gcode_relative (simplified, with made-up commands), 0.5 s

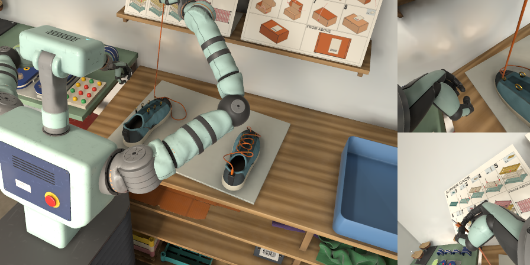R 600 -18 550, -4 98 -18, 100 5 1, 0, tips 15 32 90, 16 46 93, 5 38 53. L 630 165 126, 0 -38 -93, -100 1 0, 5, tips 14 -27 91, 15 -53 92, 5 -36 62. Base. Camera -445 -619 1123, 66 28 -70, 43 -90 5

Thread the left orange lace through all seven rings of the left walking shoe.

T1 G91 G1 X-15.8 Y-76.3 Z89.5 A0.7 B0.3 C-12.1 S0.4
T2 G91 G1 X0.0 Y0.0 Z0.0 A0.0 B0.0 C0.0 S5.0
